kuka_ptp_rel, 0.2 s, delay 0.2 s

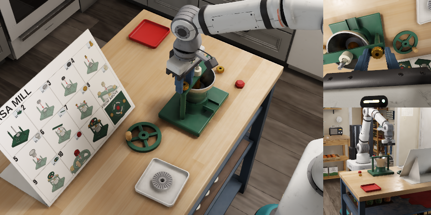R joints -7 14 103 0 63 16, 538 60 178, 1 0 -100, 15 99 0, 35. Torso joints 442. Base. Camera 142 834 1116, 33 -55 -77, -86 -52 0

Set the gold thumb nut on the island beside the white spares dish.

PTP_REL {A1 -0.02, A2 0.02, A3 0.00, A4 0.04, A5 -0.03, A6 22.40}
